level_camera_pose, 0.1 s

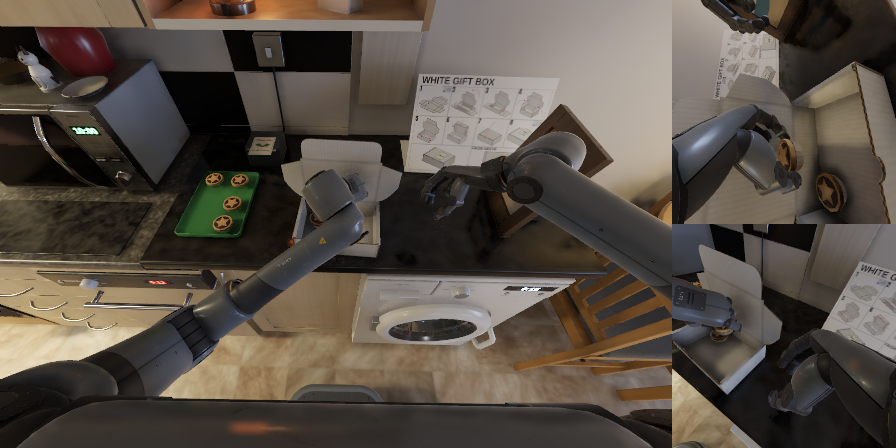R 224 425 382, -39 91 -17, -18 11 98, 36, tips 17 21 124, 26 73 124, 6 73 125, -13 41 66. L 14 481 446, -33 82 46, -82 0 -58, 31, tips 17 -13 123, 26 -76 124, 6 -44 69, -13 -41 62. Base. Head 1 52. Camera 590, 0 79 61, 100 0 0
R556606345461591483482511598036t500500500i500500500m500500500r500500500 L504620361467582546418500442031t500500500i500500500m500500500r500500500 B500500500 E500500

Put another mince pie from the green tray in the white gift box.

Rt499501499i500499500 L504629363467582546418500442027t501498500i500502501
